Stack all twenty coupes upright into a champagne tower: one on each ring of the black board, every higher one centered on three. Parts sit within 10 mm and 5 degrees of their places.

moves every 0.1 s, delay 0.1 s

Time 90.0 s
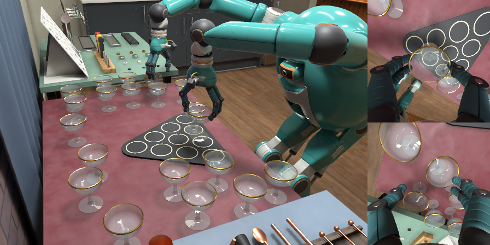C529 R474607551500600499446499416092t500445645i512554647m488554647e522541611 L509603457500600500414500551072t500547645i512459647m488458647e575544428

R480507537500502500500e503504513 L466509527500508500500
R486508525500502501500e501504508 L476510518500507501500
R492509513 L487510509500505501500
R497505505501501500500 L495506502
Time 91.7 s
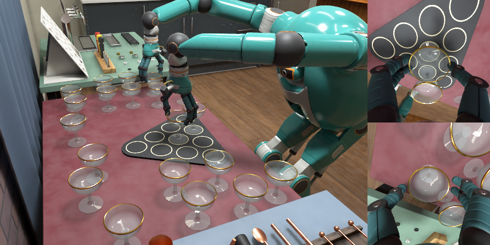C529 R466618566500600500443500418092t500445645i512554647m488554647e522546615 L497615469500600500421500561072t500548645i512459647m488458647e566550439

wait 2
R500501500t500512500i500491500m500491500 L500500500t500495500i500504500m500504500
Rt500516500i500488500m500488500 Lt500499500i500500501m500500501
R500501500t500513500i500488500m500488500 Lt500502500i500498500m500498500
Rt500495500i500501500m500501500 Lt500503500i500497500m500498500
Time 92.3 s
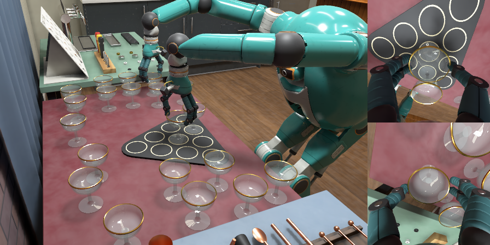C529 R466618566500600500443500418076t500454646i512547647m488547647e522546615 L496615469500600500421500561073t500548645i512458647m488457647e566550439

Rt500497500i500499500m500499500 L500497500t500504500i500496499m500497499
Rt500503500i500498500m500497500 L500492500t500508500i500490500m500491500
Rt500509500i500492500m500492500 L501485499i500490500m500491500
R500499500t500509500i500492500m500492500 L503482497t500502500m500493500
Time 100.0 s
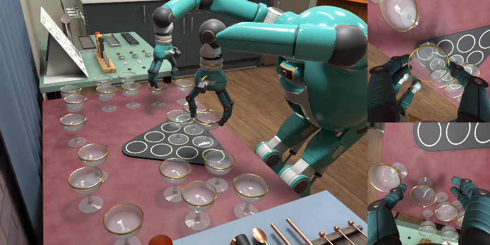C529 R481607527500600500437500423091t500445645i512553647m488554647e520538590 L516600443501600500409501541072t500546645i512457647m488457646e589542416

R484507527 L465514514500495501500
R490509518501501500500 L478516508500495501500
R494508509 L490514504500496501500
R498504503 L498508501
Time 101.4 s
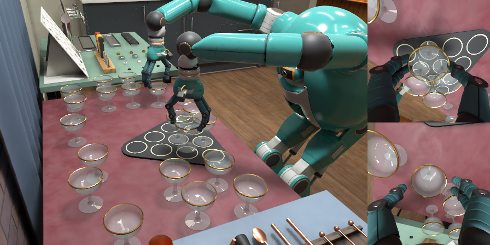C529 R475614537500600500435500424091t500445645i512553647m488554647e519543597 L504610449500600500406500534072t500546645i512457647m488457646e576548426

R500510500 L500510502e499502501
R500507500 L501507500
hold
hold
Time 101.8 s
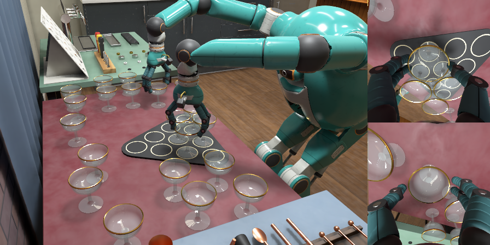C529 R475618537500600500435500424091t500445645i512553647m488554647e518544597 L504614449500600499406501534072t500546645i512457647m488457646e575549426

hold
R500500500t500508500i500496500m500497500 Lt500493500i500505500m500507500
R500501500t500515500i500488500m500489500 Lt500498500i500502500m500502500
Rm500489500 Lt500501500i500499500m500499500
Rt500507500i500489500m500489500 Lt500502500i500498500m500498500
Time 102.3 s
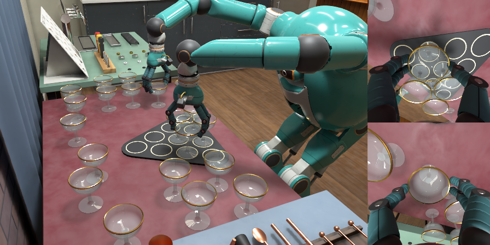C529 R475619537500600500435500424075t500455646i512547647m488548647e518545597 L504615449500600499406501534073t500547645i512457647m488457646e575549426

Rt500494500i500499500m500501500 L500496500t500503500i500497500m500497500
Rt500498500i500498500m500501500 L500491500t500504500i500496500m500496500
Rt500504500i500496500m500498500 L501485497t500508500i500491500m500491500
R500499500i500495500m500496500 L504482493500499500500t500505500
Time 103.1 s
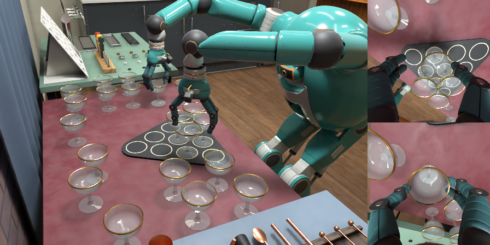C529 R475614535500600500435500424071t500455645i512543646m488543646e519543596 L509606438500600500404500528092t500555645i512447647m488446646e583545420

R511484465500503500500e501491474 L519498465500494500500
R513488456500504500500m500493500e501494466 L520498464500494500500
R514491451500504500500e502497460 L519499464500494500500
R515492451500504500500e504498458 L519501465500494499500
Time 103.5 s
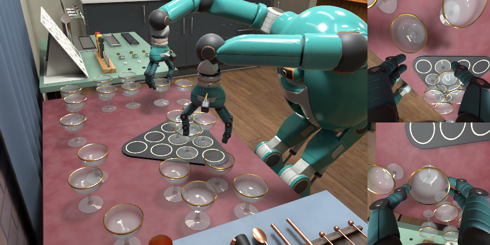C529 R480609521500600500431500427071t500455645i512543646m488543647e519540587 L517605425499600500402499520092t500555645i512447647m488446646e591545414

R515494452500504500500e506501458 L517505470500494499500
R514494452500504500500e509502456 L513506475500494500500
R514498453500504500500 L508508484500495500500
R513501458499504501500 L504507492500495500500
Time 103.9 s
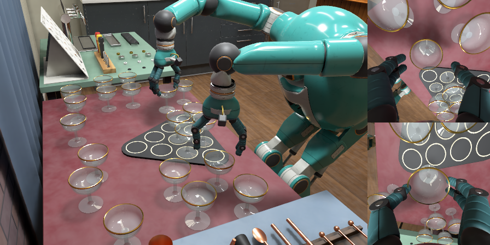C529 R487606497500600501426500432071t500455645i512543646m488543647e523541563 L524608412500600500401500511092t500555645i512447647m488446646e599546409

R509506472499503500500 L501505498
R504508485500503500500
R501506494
hold
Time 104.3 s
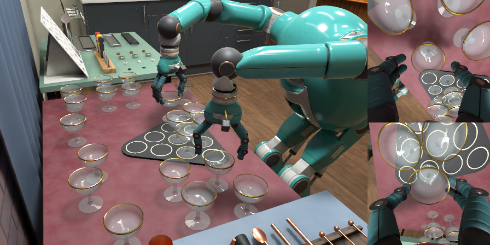C529 R490609489500600500424500435071t500455645i512543646m488543647e526544555 L524609412500600500400500508092t500555645i512447647m488446646e600546408

hold
hold
hold
R499506499 L501507501
R499513499499500501500 L501513503
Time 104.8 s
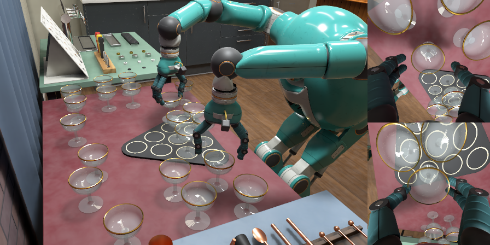C529 R490609489500600500424500435071t500455645i512543646m488543647e526545555 L524609412500600500400500508092t500555645i512447647m488446646e600546408

R501516498 L501516502
R501515498 L500514501
R501511499 L500510500
R500506500 L500506500
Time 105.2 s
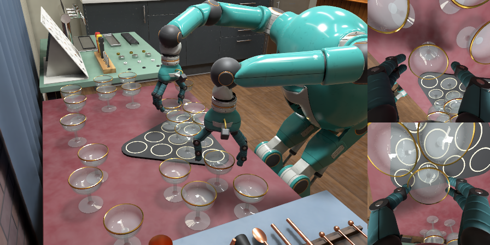C529 R490616488499600499424499435071t500455645i512543646m488543647e525548555 L524616412500600500400500508092t500555645i512447647m488446646e599548408

R500502500
hold
L500500500
hold
R500500500t500507500i500493500m500495500 Lt500492500i500503500m500505500
Rt500502500i500498500m500498500 L500501500t500485500i500511500m500512500
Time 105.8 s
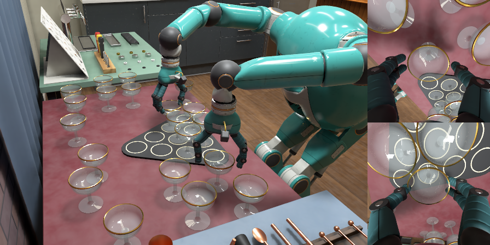C529 R490617488499600499424499435071t500455645i512543646m488543647e525549555 L524617412500600500400500508091t500555645i512447647m488446646e599549408

Rt500499500i500501500m500501500 Lm500513500
Rt500498500i500502500m500502500 L500501500t500497500i500511500m500511500
Rt500497500i500503500m500503500 Lt500507500i500499500m500501500
R500496500t500496500i500504500m500504500 Lt500501500i500500499m500502500
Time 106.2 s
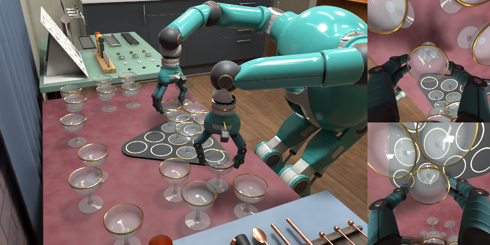C529 R490617488499600499424499435074t500453645i512544647m488544647e525549555 L524617412500600500400500508073t500545646i512455647m488455646e599549408

R500491501t500492500i500509500m500509500 Lt500495500i500501500m500503500
R501485502500501500500e502488503 Li500505500m500506500
R502482506500502500500t500496500 Lt500491500i500508500m500510500
R504485517500506500500 L500497500
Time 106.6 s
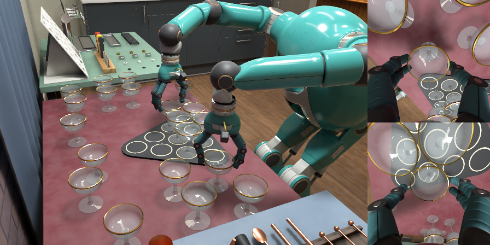C529 R490613488499600499423499436089t500446645i512552647m488552647e525546555 L524617412500600500400500508073t500546646i512456647m488456647e599549408

R506491529500510499500 L500493500t500491499i500507499e501493501
R508496537500513499500 L500486501m500509499
R509497538500515500500 L500481503500499500500
R509498538500516500500 L501483512500494500500
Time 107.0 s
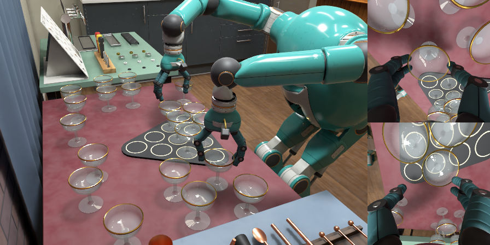C529 R493609499499600499416499447091t500445645i512554647m488554647e522539569 L524614412500600500400500508071t500546645i512458647m488458647e600547408

R508498539500516499500 L501486522500488500500
R508499540501516499500e502487538 L502489530500484500500
R508499539501516499500 L502491533500482500500
R509498538500515499500 L502492534500481499500
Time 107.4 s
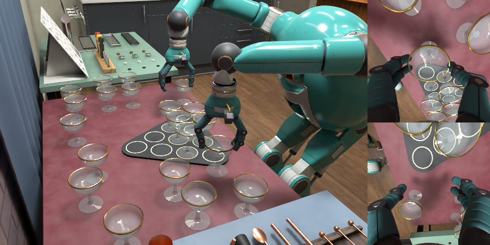C529 R496608518499600500404499471091t500445645i512554647m488554647e522532590 L525607423500600500401500489071t500546645i512458646m488458647e599543409

R509500538500515499500 L501493534500481499500
R508501539500516499500 L501494535500481500500
R508503538500516500500e509495534 L502496533500481500500
R508505533500516500500 L501500528501481500500
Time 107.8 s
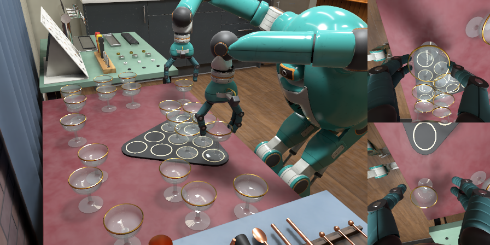C529 R499608533500600500400500491091t500445645i512554647m488554647e524531603 L525605436500600500406500465071t500546645i512458646m488458647e597542411

R506507527501516499500 L501505521501481500500
R503508517501513499500 L501507512500483500500e495497504
R501507508500510500500 L500506505500486499500
R501504503500505500500 L500503501500492500500
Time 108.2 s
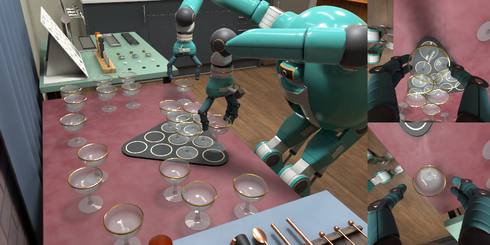C529 R502610545500600500401500514091t500445645i512554647m488554647e527531613 L526606445500600500419500441071t500546645i512458646m488458647e594541413

L500502500500497500500
hold
hold
L500499500
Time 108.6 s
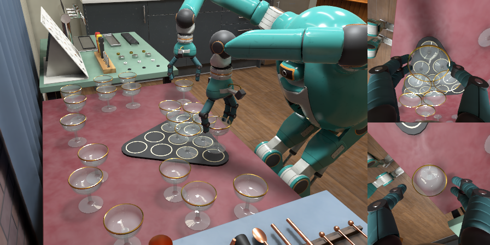C529 R502611546500600500402500518091t500445645i512554647m488554647e527531614 L526607445500600500424500435071t500546645i512458646m488458647e594541413

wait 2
R499506500 L500506500
R499511500 L500513500501500501500
R499514501 L499517501
R500512501 L498514501
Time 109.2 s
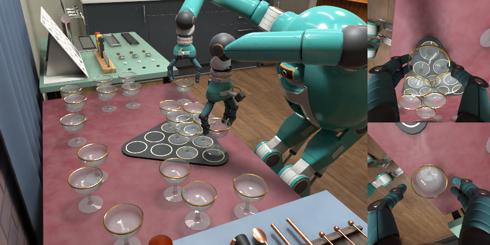C529 R502614546500600500402500518091t500445645i512554647m488554647e526532614 L526610446500600500424500435071t500546645i512458646m488458647e594542413

R500509500 L499510501
R500506500 L500506500
L500503500
hold
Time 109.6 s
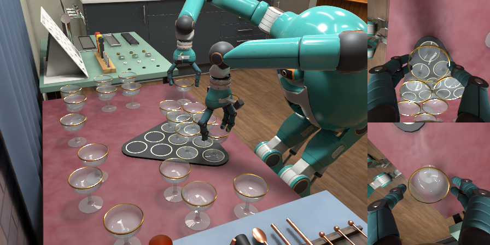C529 R502618546500600500402500518091t500445645i512554647m488554647e525534613 L525615446499600501424500435071t500546645i512458646m488458647e593544413

hold
Rt500508500i500496500m500497500 L500501500t500493500i500505500m500506499
R500501500t500516500i500488500m500489500 Lt500498500i500502500m500502500
Rt500513500i500488500m500489500 Lt500501500i500499500m500499500
Rt500507500i500489500m500489500 Lt500502500i500498500m500498500
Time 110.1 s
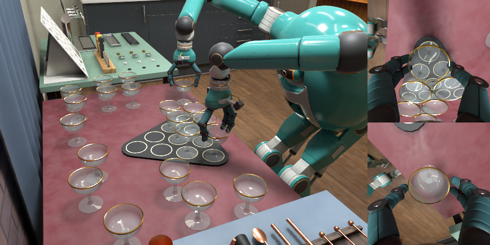C529 R502618546500600500402500518080t500452646i512549647m488550647e525534613 L525615446499600501424500435072t500547645i512458646m488458646e593544413

Rt500494500i500499500m500501500 L500499501t500503500i500496500m500497500
Rt500499500i500498500m500499500 L500498500t500504500i500495500m500496500
Rt500504500i500497500m500498500 L500496500t500509500i500490500m500490500
Ri500495500m500496500 L500495500t500506500
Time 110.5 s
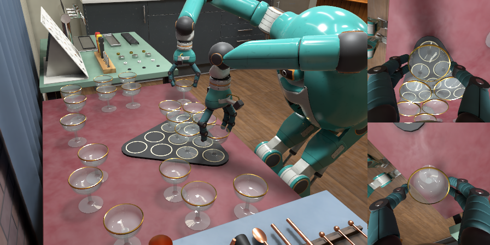C529 R502618546500600500402500518075t500452646i512545647m488545647e525534613 L525615446499600501424500435079t500550645i512454646m488455647e593544413

R500497500t500508499i500491499m500492499 L500493500t500503500
R500493500t500508499i500490499m500491499 L500492500
R500486499t500509499e503492500 L500490499t500499500
R500482498e504489499 L499488499500502500500
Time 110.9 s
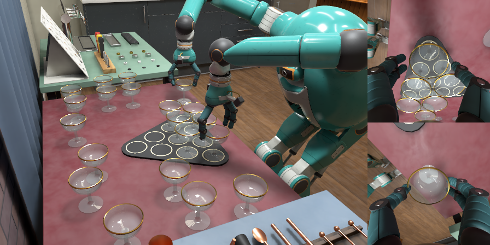C529 R502617546500600500402500518072t500454645i512543646m488543646e525533613 L525612446499600501424500435092t500556645i512446647m488447647e593543413

R501483488500501500500 L497489495500505500500
R501488478 L495492491500508500500
R501491470500501500500 L493494488500512500500
R502493467 L493494487500515500500
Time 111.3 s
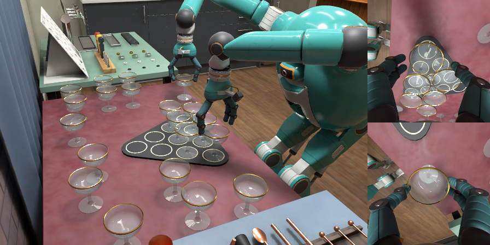C529 R502610541500600500402500519071t500454645i512543646m488543646e526530610 L524607444499600501420500441091t500555645i512446646m488447647e594542413

R503493466500501500500 L492494486500517500500
R502494466 L492494486500518500500
R501494466500501500500e498497468 L492494486499519500500
R502495466e499498468 L491494486499520500500
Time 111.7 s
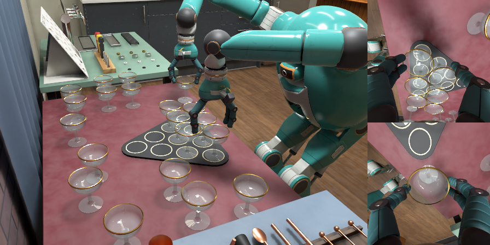C529 R503608526500600500402500520071t500454645i512543646m488543646e523529597 L521605438500600501408500462091t500555645i512446646m488447647e593542413

R502496466500501500500e500499467 L491494485500519500500
R502499468499502500500 L492495485500519500500
R501502473 L492495485500519501500
R501505479 L492495486500519501500
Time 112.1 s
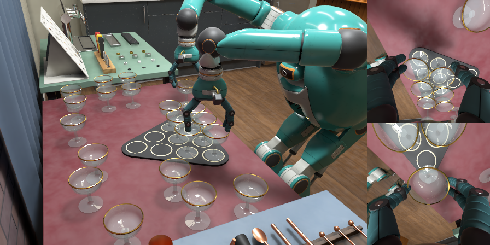C529 R504607510500600500403500523071t500454645i512543646m488543646e523530580 L517602431500600501400501494091t500555645i512446646m488447647e590543415

R501506487500501500500 L491495486499519500500
R500506494 L491495486499519500500
L491495486500519500500
L492495485500519501500
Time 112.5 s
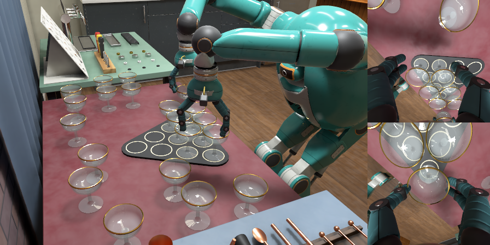C529 R505609506500600500403500524071t500454645i512543646m488543646e523532577 L513600425500600501402500518091t500555645i512446646m488447647e588544416

L492495485500519501500
L492495485499519500500
L491497486499519500500
L491498486500519501500
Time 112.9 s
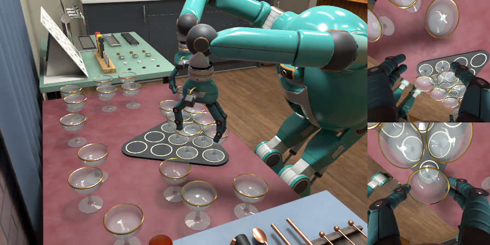C529 R505609506500600500403500524071t500454645i512543646m488543646e523532577 L510598419500600501411500545091t500555645i512446646m488447647e585545418

L493499487500519500500
L494499489499519500500
L494501491499519501500
L495503492500519501500
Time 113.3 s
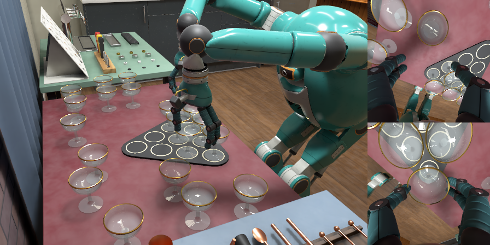C529 R504609506500600500403500524071t500454645i512543646m488543646e523532577 L507598413501600500427500569091t500555645i512446646m488447647e581546421

L497504494500518500500
L498504497499516500500
L499503499499512500500
L500502499500509500500
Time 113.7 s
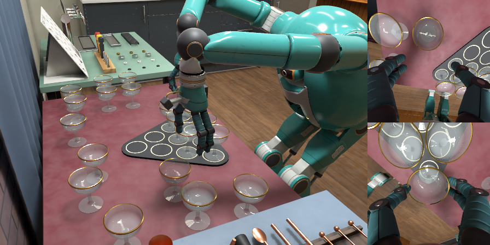C529 R504609506500600500403500524071t500454645i512543646m488543646e523532577 L505599411500600500448500585091t500555645i512446646m488447647e579548423

L500501499500506500500
hold
hold
R499507499
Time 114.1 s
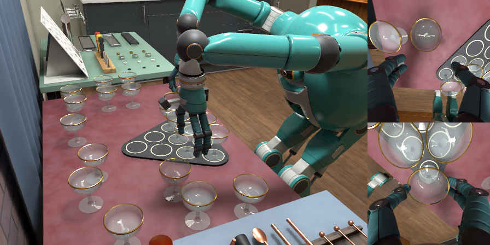C529 R504609506500600500403500524071t500454645i512543646m488543646e523532577 L505600411500600500456500590091t500555645i512446646m488447647e579548423

R498513498500500501500
R498516498
R499513498
R499510498
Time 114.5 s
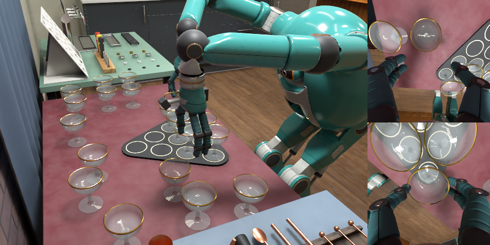C529 R504614505499600500403499524071t500454645i512543646m488543646e522534576 L505600411500600500456500590091t500555645i512446646m488447647e579548423

R500506499
R500503500
hold
hold
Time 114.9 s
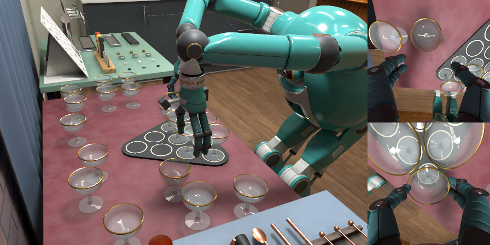C529 R504617505499600500403499524071t500455645i512543646m488543646e522536575 L505600411500600500456500590091t500555645i512446646m488447647e579548423

R500500500500499500500t500504500i500496500m500496500
Rt500499500i500499500m500499500
R500500500500499500500t500499500i500502500m500502500
Rt500498500i500503500m500503500
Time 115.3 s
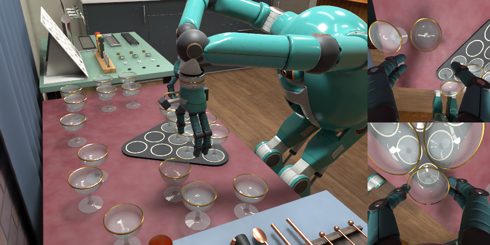C529 R504617505499600500403499523073t500453645i512543646m488543646e522536575 L505600411500600500456500590091t500555645i512446646m488447647e579548423

R500494500t500497500i500504500m500504500
R501488502t500492500i500508500m500508500
R501482510500497500500i500508500m500508500e503487511
R501481522500495500500
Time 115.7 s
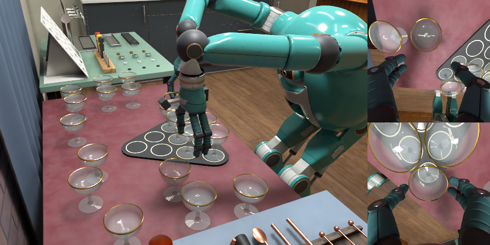C529 R504612506499600500402499520088t500446645i512551647m488551647e522533577 L505600410500600500456500590091t500555645i512446646m488447647e579548423

R501484535500491500500
R502489545500487500500
R502491549500484500500
R502492550501483500500e507496548
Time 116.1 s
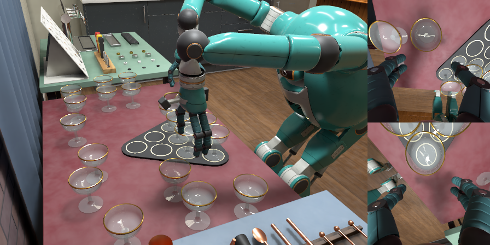C529 R504607521499600499400499506092t500445645i512553646m488553647e523530590 L505600411500600500456500590091t500555645i512446646m488447647e579548423

R501493549501483500500e510496546 Le500496501
R502493549500483499500e513498546
R502492549500483499500
R502493550501483500500
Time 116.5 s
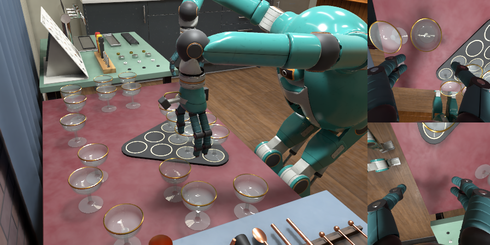C529 R505604543499600499402499480092t500445645i512553646m488553647e527529611 L505600411500600500456500590091t500555645i512446646m488447647e579547423

R502493549501483500500
R502493549501483499500
R502494549501483499500
R502496549500483500500e526507537
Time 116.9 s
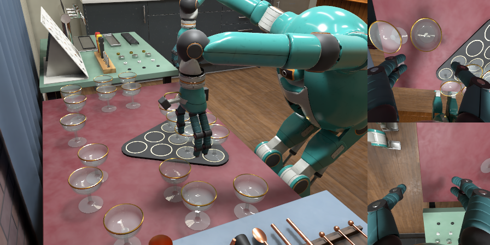C529 R505600564500600499410500456092t500445645i512553646m488553647e535532631 L505600411500600500456500590091t500555645i512446646m488447647e579547423

R502499547500483500500
R501501542501484500500
R501505529501486500500
R500507516501490500500
